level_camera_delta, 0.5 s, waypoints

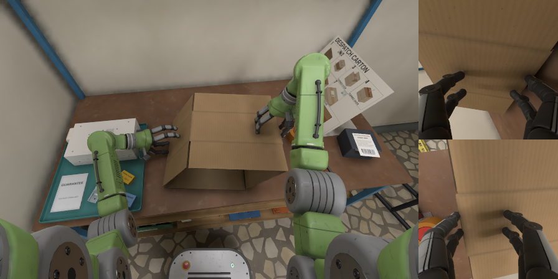R 215 553 438, -19 98 3, -98 -19 3, 78, tips 18 -58 150, 18 36 152, -18 35 152, -18 -57 150. L -157 663 461, 81 46 36, -46 88 -8, 106, tips 17 72 143, 18 -50 147, -18 -50 147, -18 51 147. Base. Head 0 55. Camera 754, 0 82 57, 100 0 0

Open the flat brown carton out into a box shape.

R491484503510508557493t500516497i500504497m500505497r500513500 L512498501500477463464t503461504i500497500m500497500r500502500
